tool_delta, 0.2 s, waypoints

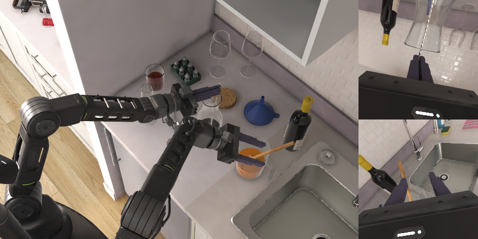R 250 1278 708, 88 48 -5, -12 12 -98, 55. L 117 1247 936, 90 16 41, -42 1 91, 3. Camera 1527, 0 84 55, 100 1 0

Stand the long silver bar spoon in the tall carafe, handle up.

R500500500500500500500 L513500502500500500497
